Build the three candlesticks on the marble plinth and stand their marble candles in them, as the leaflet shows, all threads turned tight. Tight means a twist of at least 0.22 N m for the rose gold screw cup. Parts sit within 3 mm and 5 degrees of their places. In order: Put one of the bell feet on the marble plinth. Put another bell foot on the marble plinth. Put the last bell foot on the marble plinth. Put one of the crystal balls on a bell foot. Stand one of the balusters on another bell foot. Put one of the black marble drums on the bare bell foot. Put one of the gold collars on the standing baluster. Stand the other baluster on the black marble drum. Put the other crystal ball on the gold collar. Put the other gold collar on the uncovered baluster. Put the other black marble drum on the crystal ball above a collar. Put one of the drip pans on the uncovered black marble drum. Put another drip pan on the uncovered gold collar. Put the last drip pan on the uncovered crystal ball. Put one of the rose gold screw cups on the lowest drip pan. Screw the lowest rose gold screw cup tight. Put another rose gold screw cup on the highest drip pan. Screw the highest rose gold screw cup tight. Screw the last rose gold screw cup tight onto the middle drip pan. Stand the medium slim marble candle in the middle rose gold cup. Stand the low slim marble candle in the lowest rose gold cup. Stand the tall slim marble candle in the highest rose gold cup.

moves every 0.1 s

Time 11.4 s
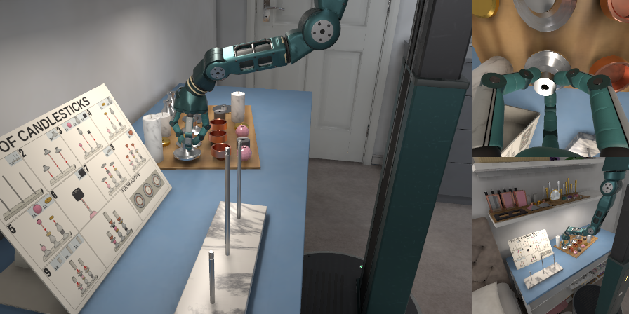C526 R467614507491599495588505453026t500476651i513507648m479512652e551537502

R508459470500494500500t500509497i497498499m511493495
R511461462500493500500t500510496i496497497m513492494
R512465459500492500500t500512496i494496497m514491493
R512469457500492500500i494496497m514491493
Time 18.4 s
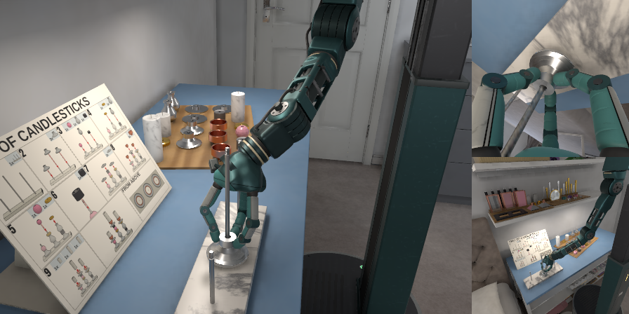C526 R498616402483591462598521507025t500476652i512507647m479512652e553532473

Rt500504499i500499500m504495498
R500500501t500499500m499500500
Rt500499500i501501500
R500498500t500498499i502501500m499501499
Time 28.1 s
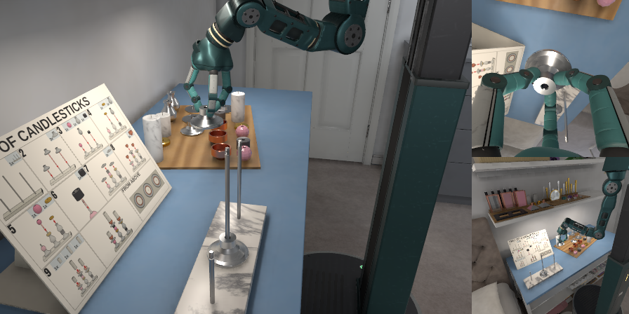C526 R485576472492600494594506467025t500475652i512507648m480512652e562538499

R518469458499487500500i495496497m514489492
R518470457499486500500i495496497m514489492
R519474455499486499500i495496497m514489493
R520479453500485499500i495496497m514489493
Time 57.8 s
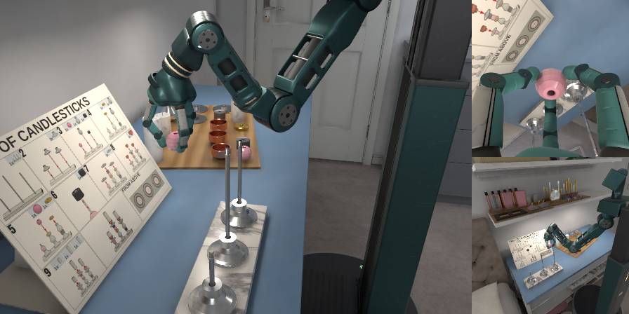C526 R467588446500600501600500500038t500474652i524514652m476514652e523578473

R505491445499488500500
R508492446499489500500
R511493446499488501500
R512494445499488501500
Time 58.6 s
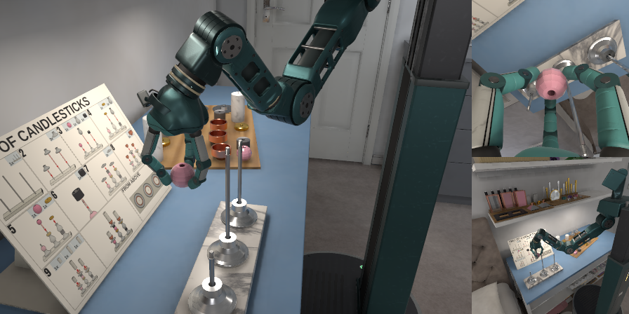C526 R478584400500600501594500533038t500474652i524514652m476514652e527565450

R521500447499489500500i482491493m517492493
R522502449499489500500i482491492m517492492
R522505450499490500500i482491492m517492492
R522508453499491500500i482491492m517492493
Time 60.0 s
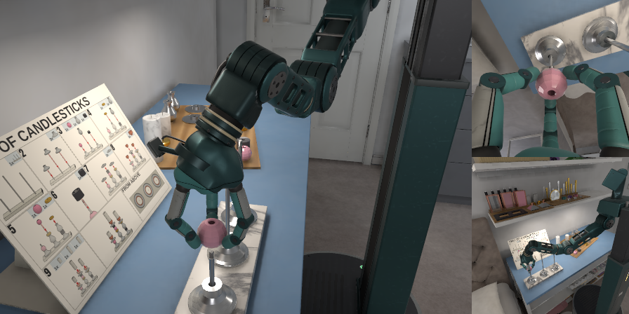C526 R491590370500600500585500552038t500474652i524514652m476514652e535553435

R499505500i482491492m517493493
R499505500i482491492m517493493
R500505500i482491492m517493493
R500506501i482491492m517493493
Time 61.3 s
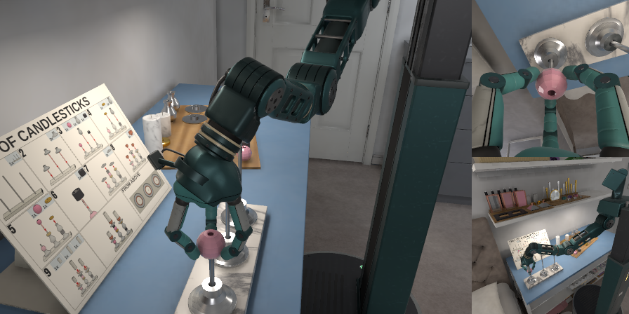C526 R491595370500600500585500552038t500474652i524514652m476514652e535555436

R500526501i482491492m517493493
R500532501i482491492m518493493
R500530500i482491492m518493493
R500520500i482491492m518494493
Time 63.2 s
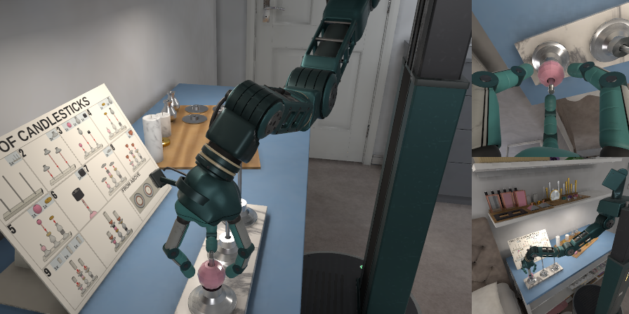C526 R491601370500600500585500552055t500464652i531518653m469518652e536557437

R498458504t500503500i496498499m503498500
R493463517500503500500t500502500m504498499
R487472531500505500500t500507498i490494497m509495497
R483481542499507500500t500500501i499500500m501500500
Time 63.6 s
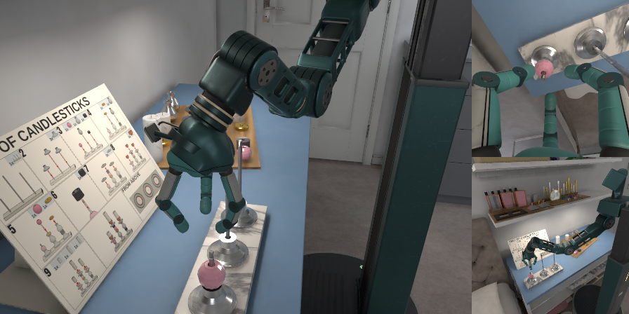C526 R487587379499600499588501547043t500469651i525514651m474515651e534557438

R480486547499508500500t500505499i495497499m505497499
R479490550499509500500t500500501i503502501m498501502
R479492551499509500500t500503499i496498499m504498499
R479493551499510501500t500499501i503502501m498501501
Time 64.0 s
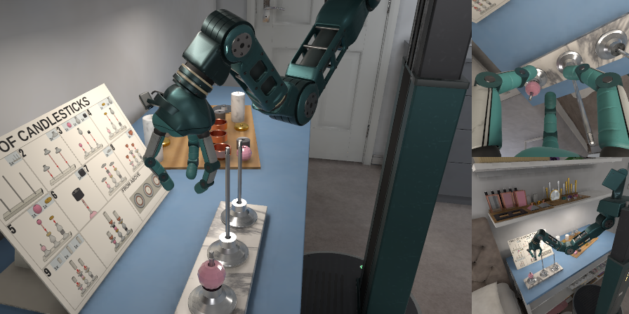C526 R478582399498600496593503536041t500470652i524514651m475514652e529564448

R479494550499510501500i502501501m498501501
R480495550499510502500
R480496551498510502500t500499500
R480496551498510503500
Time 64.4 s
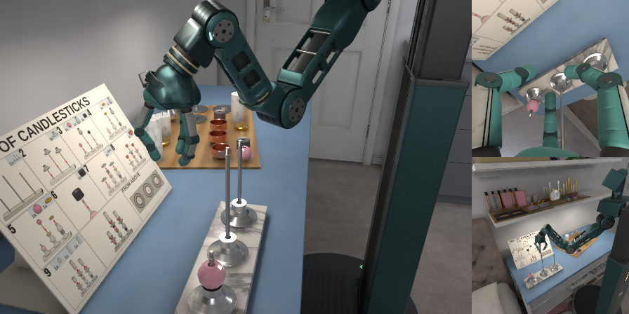C526 R469580421495600493598507521045t500469653i527515652m473515653e524570458

R480496551498510503500
R480496551498510503500
R481496551498510503500
R482497550498511504500
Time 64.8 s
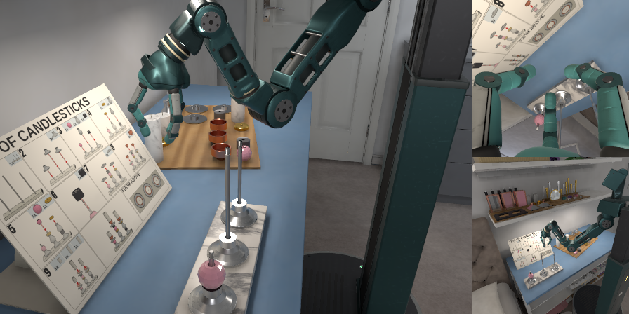C526 R461578442489599491599512506046t500469652i527515652m473516653e520574469

R482497550498511504500
R482498551499510505500
R483498552499510505500
R485498552499511504500
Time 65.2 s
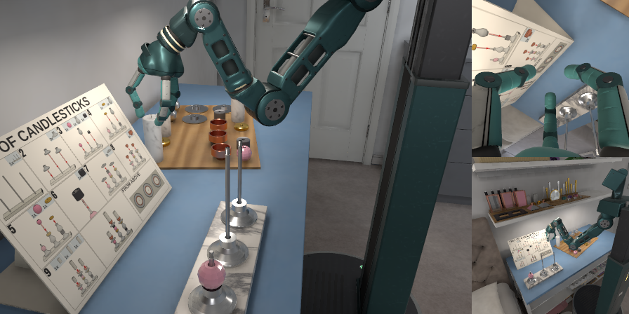C526 R454577464481598491598518491046t500469652i527515652m473516653e518578480

R485498552499511504500
R486499552500510504500
R488499552500510504500
R489499553500511503500
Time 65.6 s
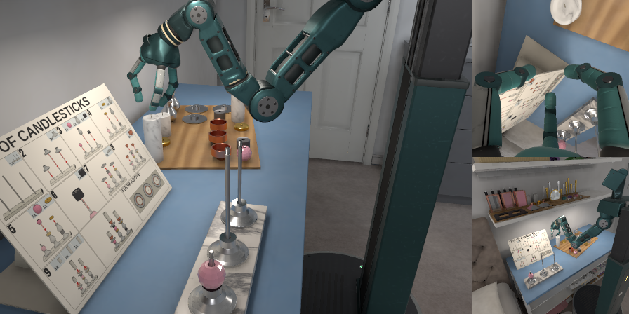C526 R448577486474596493594523476046t500469652i527515652m473516653e517579491

R490500553500511503500
R491500554500511502500
R493500554500511501500
R494500554501511500500
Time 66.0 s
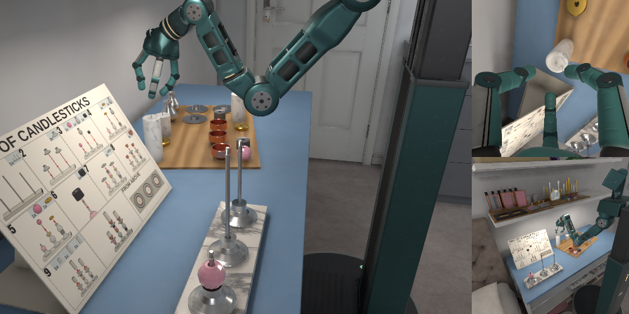C526 R444577509471596497589525461046t500469652i527515652m473516653e516579502

R495501554501511500500
R497502554500511499500
R498502554500511498500
R498502553500511498500
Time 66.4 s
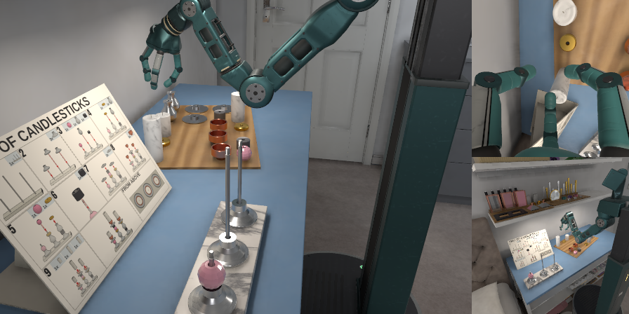C526 R443578532473596501582523447046t500469652i527515652m473516653e514577512

R498502553500511498500
R499503553499510498500
R499503554499510497500
R499503554499511497500
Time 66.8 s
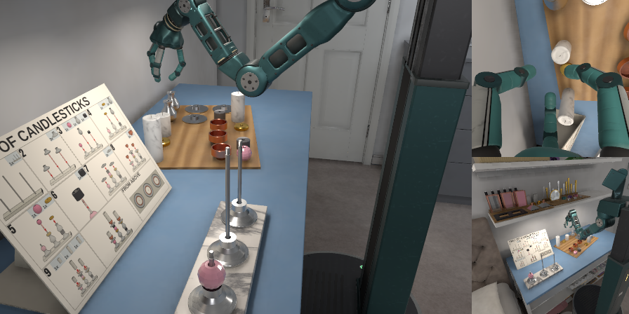C526 R442579554478597503574519435046t500469652i527515652m473516653e513573523

R499503554499511497500
R499505554498510497500
R499506555498510497500
R499509554498510497500
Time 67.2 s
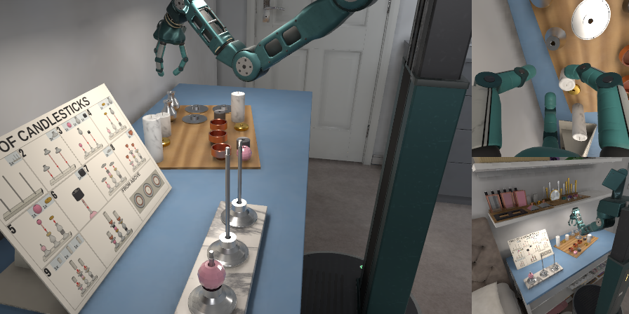C526 R442581577483599503564513424046t500469652i527515652m473516653e510566534

R499512554498509497500
R499516552498508497500
R499520548498508497500
R499529542498507498500
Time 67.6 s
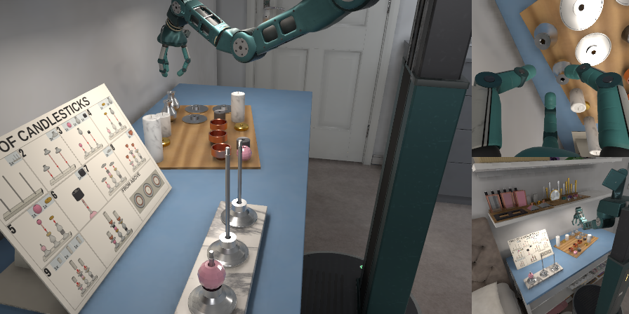C526 R442589598488599500555507417046t500469652i527515652m473516653e509555545

R499535534499505498500
R499534520500503499500
R499525508
R499514501
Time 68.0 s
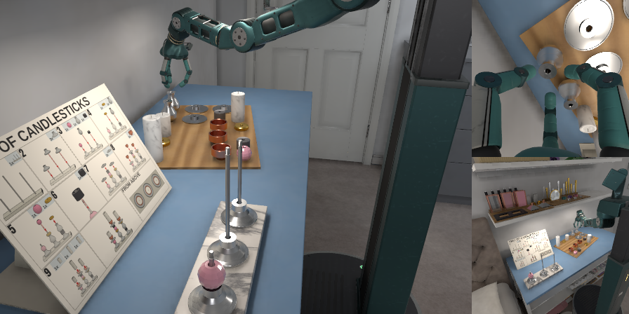C526 R442601606490599499552505415046t500469652i527515652m473516653e509549550

hold
hold
hold
R500505500
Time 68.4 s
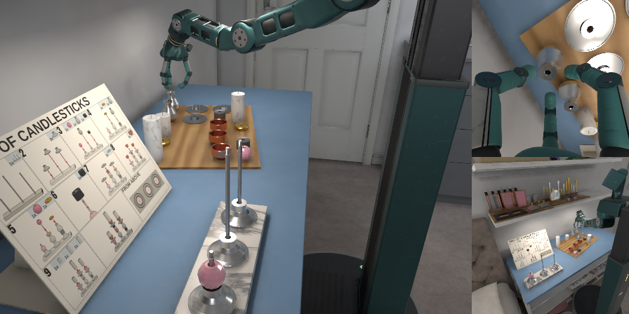C526 R442602606489599500552505415046t500469652i527515652m473516653e509549550

R500512500t500502500i499499500m501499500
R500520500t500504499i495497498m505497498
R500523501t500502500i498499500m502499500
R500519500t500506500i494497500m506496500
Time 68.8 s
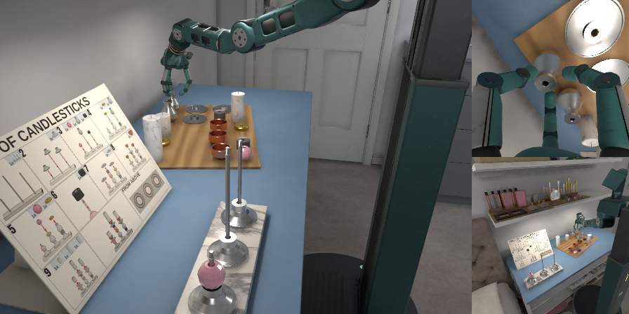C526 R442610606490599500552505415039t500471652i524514652m476514652e509549550

R500512500t500510501i492495501m509495501
Rt500511500i490495500m510494500
R500501500t500501499i498499499m502499499
Rt500504496i495497496m507496495
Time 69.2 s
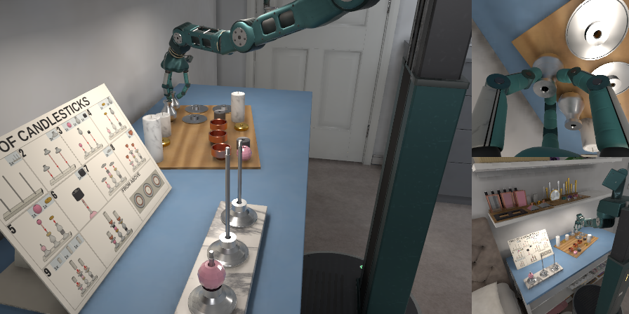C526 R442612606489599500552505415027t500476653i517510652m480511653e509549550

Rt500509495i491495494m513492492
Rt500512494i488493493m515491491
Rt500513495m514492493
Ri494496497
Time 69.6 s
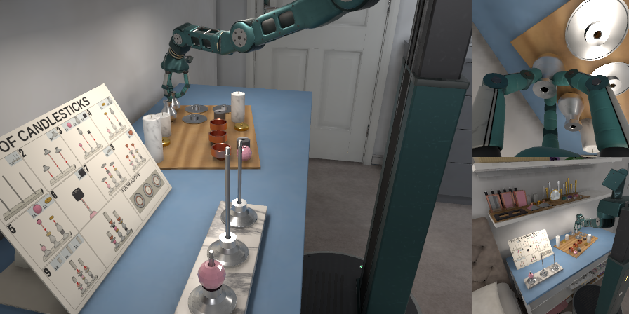C526 R442612606490599500552505415021t500478652i511507648m482510651e509549550

Rm514492493
Rt500508497i499499500m509494496
R500497501m509494496
Rm509494496
Ri498498499m509494496
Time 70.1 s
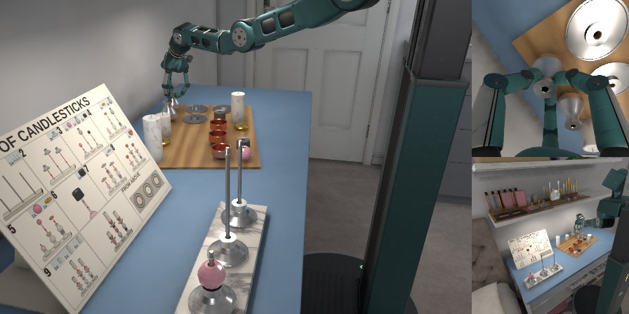C526 R442612606490599500552505415022t500477652i512507649m482510652e509549550

hold
hold
R500497500i497498499m509493496
R500491500i497497498m509493496e500491500
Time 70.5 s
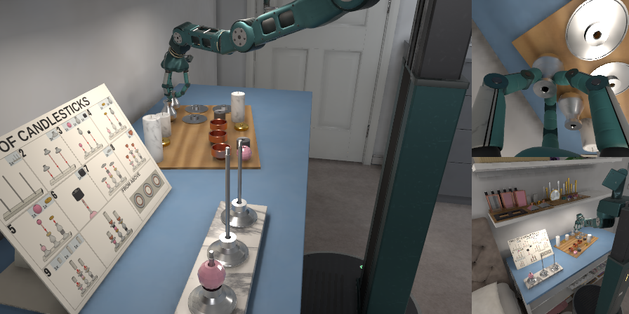C526 R442612606490599500552505415022t500477652i512507649m482511652e509549550

R500483500i497497498m509493496e500483500
R500476500i497497498m509493495e500478500
R501471499t500510496i496497497m510492494e501479500
R500470499t500511495i495496496m512491493e500478500
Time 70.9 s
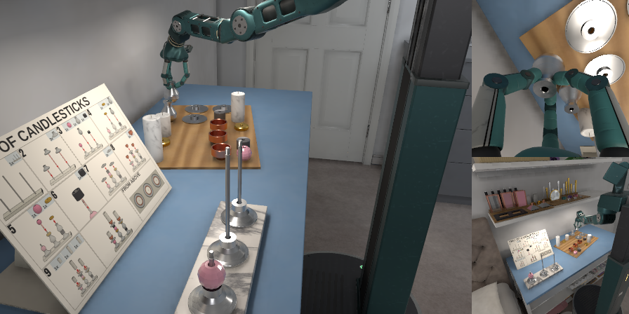C526 R442601606489599500552506415021t500477652i512507649m482510652e509541550

R500474499t500512495i494495496m512490493e500478500
R500477499i494495496m513490493e500478500
R500477500i494495497m513490493e500477500
R500476500i494495497m513490493e500477501
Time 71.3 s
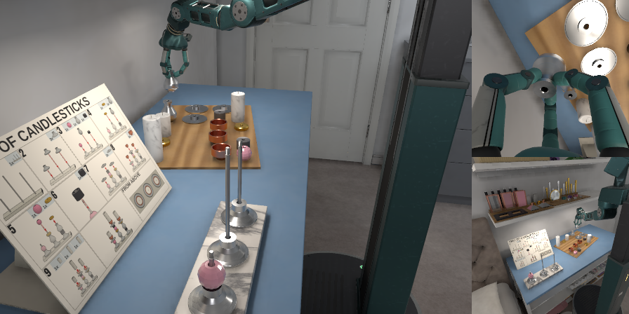C526 R442591606490599500552505415021t500477652i511507648m482510652e509531550

R501479500t500513495i494495497m513490493e500478501
R501485500i494495496m512490493e500478501
Ri494495496m512489493e499487501
R500498500i494494496m512489493
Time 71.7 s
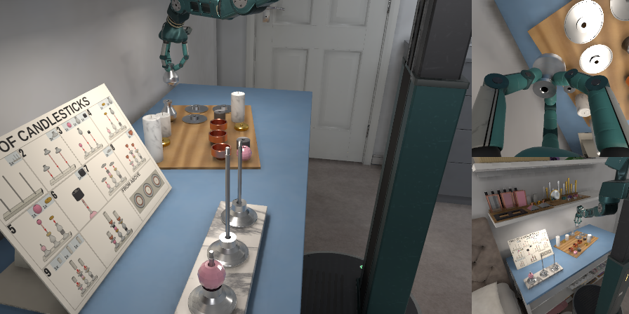C526 R442587606490599500552505415021t500477652i511506648m482510652e509523550

Ri494494496m512489493
Ri494494496m512489493
Ri494494496m512489493
R501497498i494494496m512489493
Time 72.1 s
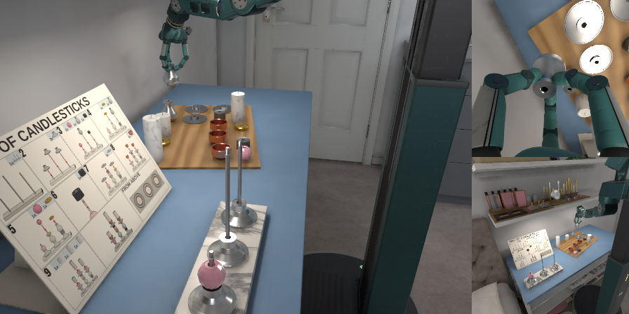C526 R442587606490599500552505415021t500477652i511506648m482510652e509524550

R504493489500498500500i494494496m512489493
R507490479500497501500i495494496m512488493
R511491466500495501500i495494496m512488493
R514494457500493501500i495494496m511488493
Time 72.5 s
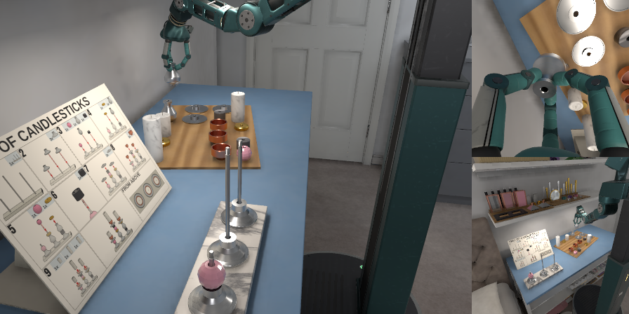C526 R445584596489599500556506418021t500478652i511506648m482510652e513536544

R516496450500491500500i495494496m511488493
R517497447500490500500i495494496m511488493
R517498446500490500500i495494496m511488493
R516499447500490501500i495494497m511488493
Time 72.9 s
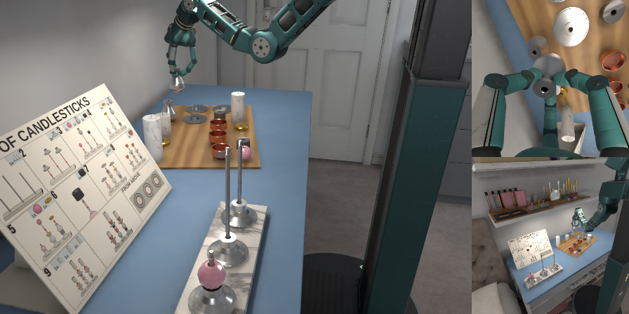C526 R452584574488599499567507426021t500478652i511506648m482510652e522552532

R516499447500489501500t500513494i495494497m511488493
R515499446500489500500i495494497m511488493
R514499446500489500500i495494496m511488493
R514498446499489500500i495494496m511488493
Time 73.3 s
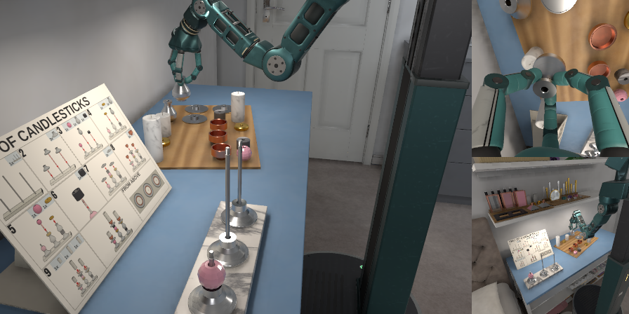C526 R459584551488599498578508438021t500478652i511507648m482510652e530561520

R513497446499488500500i495494496m511488493
R512495446499488500500i495494497m511487493
R511493445499487500500i495494497m511487493
R511492445499487499500i496494497m511487493
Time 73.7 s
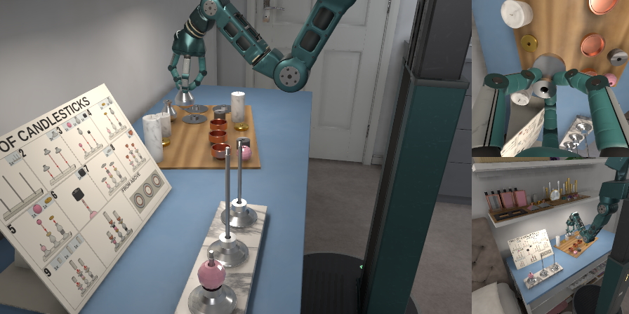C526 R464582528488599495588508453021t500478652i511507649m482510652e537566511

R509490445500487499500i495494496m511487493
R507489446500488499500i495494496m511487493
R506488446499488499500i496494496m511487493
R506487447499487499500i496494497m511487493
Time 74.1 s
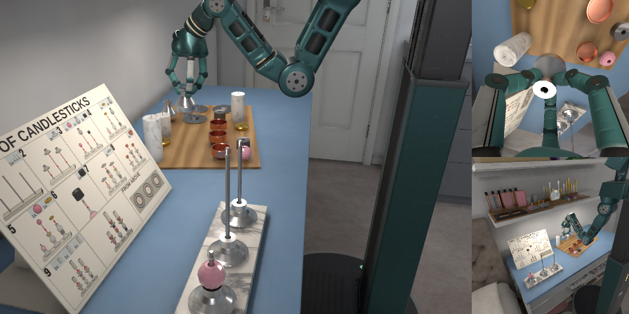C526 R468578505491599493595507469021t500478652i511507648m482510652e538567504

R505485447499487499500i496494497m511487493
R504484446499487499500i496494497m511487493
R503484446499487500500i496494497m510487493
R503484446499486500500i496494497m510487493
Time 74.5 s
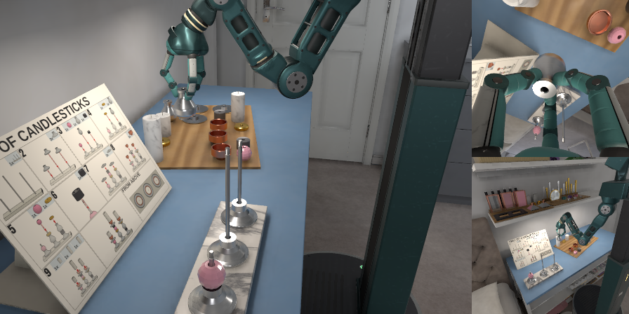C526 R469572483493599492599506488021t500478652i511507648m482510652e534565496

R503484446499486500500i496494497m510487493
R503484448500486500500i496494497m510487493
R505484448500486500500i496494497m510487493
R506483448499487500500i496494497m510487493
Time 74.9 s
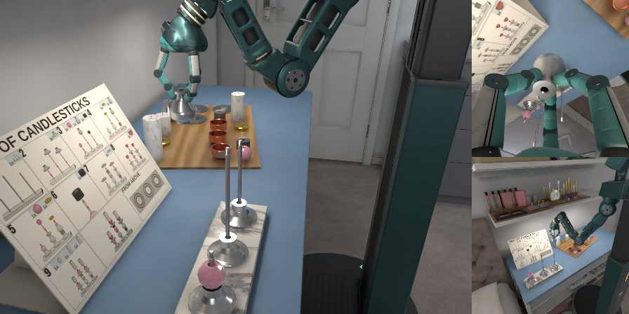C526 R471565460495599491599506509021t500478652i512507648m482510652e530561485

R509481447499487500500i496494497m510487493
R511480448499486500500i496494497m510487493
R514480449499486500500i496494497m510487493
R516480451499487500500i496494497m510487493
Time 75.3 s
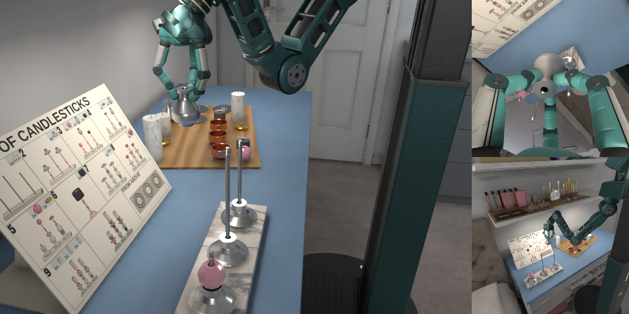C526 R476557438497599489596506528021t500478652i512507648m482510652e526555473

R518479453500487500500i497494497m510486493
R521478453500487500500i497494497m510486493
R524478454500487500500i497494497m510486493
R526480455499488499500i497494497m510486493
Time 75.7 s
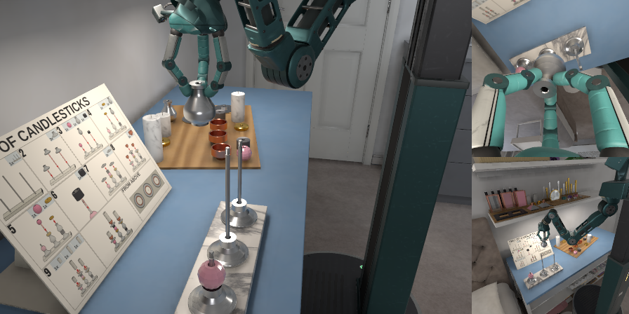C526 R485549419499599490589506545021t500478652i512507648m482510652e527548460

R527484457499488499500i497494497m510486493
R527489459500489500500i497494498m510486493
R521499468500491500500i497494498m510486493
R514509480500494500500i497494498m510486493
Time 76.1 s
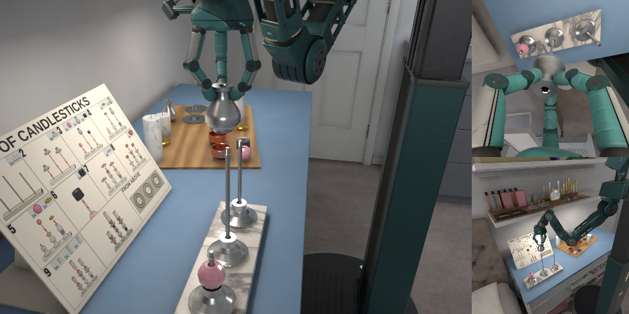C526 R495546403501600490581505558021t500478652i512507649m482510652e531543450

R507511492i496493497m510486493
Ri497493497m510486493
Ri497493497m510486493
R500498501499500500500i497493497m510486493
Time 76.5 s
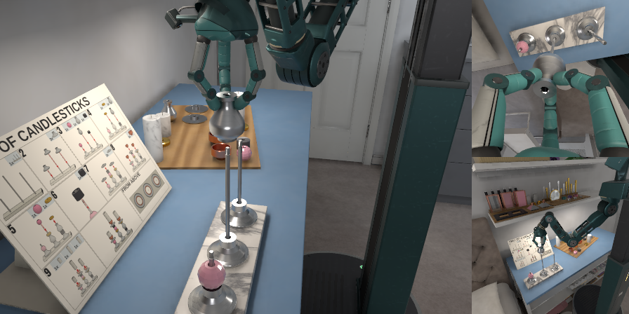C526 R496549402501599490581505559021t500478652i512507649m482510652e533545451

R500499500i497493497m510486493
R500501499i497493497m510486493
R500503498i497493497m510486493
R501504499i497493497m510487493
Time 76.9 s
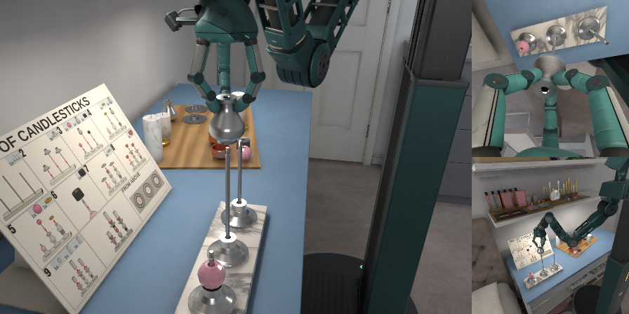C526 R496550401501599490581505559021t500478652i512507649m482510652e533545451

R501504500i497493497m510487493
R500505500i497493497m510487493
R500505500i497493497m510487493
R500505501i497493497m510487493
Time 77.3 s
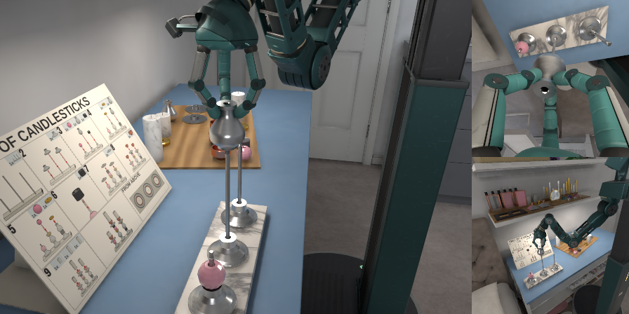C526 R496552401501599490581505559021t500478652i512507648m482510652e534547452

R500504501i497493497m510487493
R500504501i497493497m510487493
Ri497493497m510487493
Ri497493497m510487493
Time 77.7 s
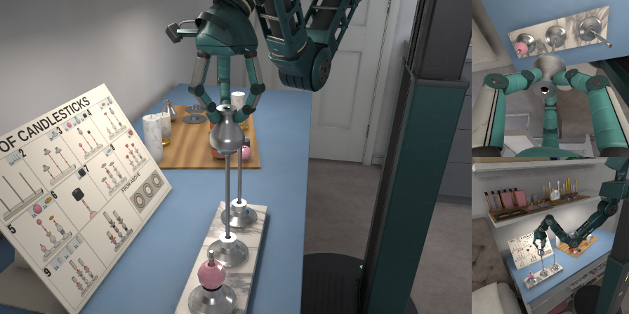C526 R496554401501599490581505559021t500478652i512507648m482510652e535548453

Ri497493497m510487493
Ri497493497m510487493
Ri497493497m510487493
Ri497493497m510487493
R501500500i497493497m510487493
Rt499513494i497493497m510487493
Rt499513494i497493497m510487493
Rt499513494i498492497m510487493
Rt499513494i498492497m510487493
Rt499513494i498492497m510487493
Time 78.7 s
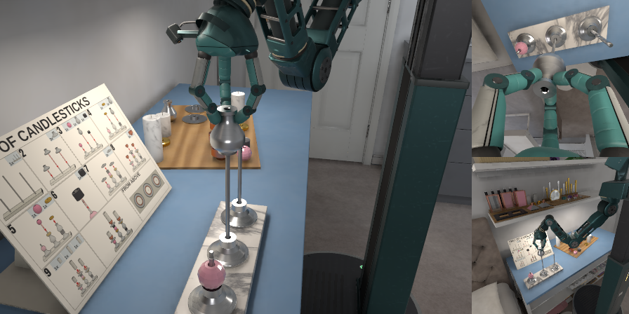C526 R496554401501599490581505559021t500478652i512507648m482510652e535548453

R500505501t499513494i498492497m510487493
R500515501t499513494i498492497m510487493
R500522501t499513494i498492497m510487493
R500523501t499513494i498492497m510487493
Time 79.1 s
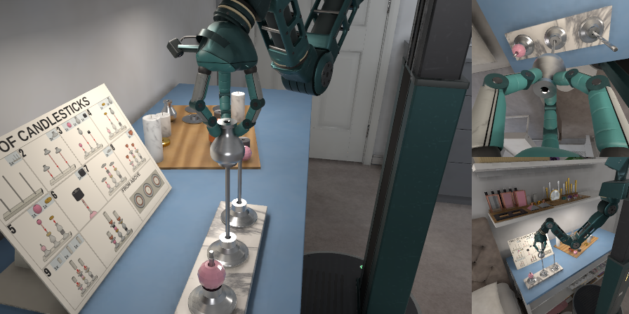C526 R496561401501599490581505559021t500478652i512507648m482510652e537551455

R500523501t499513494i498492497m510487493
R500523500t499513494i498492497m510487493
R500524501495500499500t499513494i498492497m510487493
R500525502490500499500t499513494i498492497m510487493
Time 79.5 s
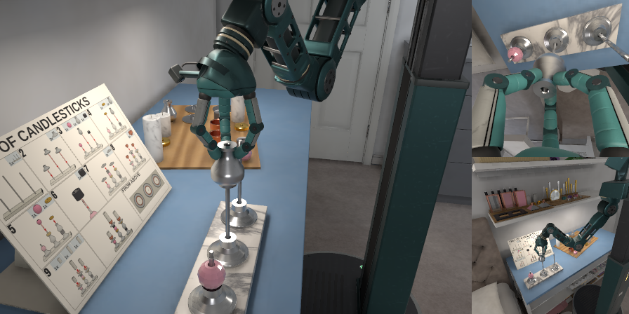C526 R496572401502599485581507559021t500478652i512507648m482510652e539556460

R500526503486500499500t499512495i498492498m510487494
R500526503484500498500t499512495i498492498m510487494
R500526503484500498500t499512495i498492498m510487494
R500526502484500498500t499515493i498492498m511487493
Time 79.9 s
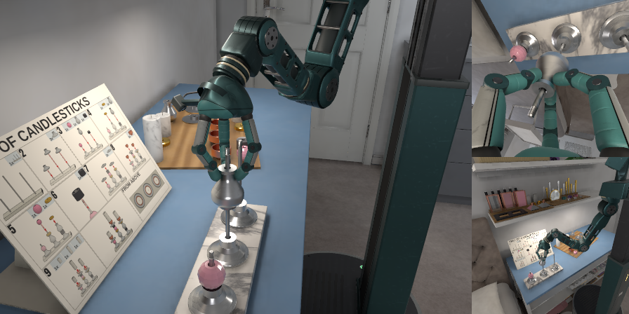C526 R496583402505593465581517556022t500477652i512507648m481511653e545564473

R500527501488500499500t499515493i499492498m511486492
R500528500t499514494i499493499m512486492
R500528499t499513494i499493499m512486492
R500528499499500500500t499513494i499493500m512486492
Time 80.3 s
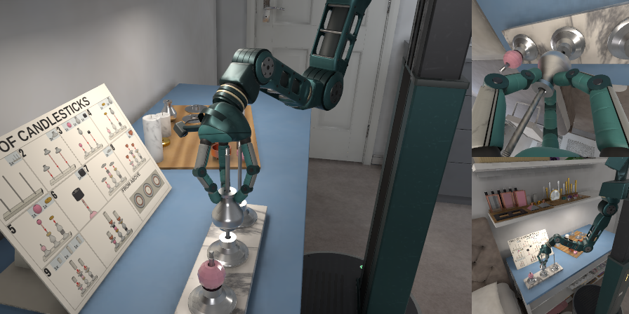C526 R496594402505591458581520555022t500477652i512507647m481511653e550568481

R500523499t499514494i499493500m512486492
R500514499t499515493i499493500m512486492
R500505499t499514493i500493500m512486491
Ri500493500m512486491
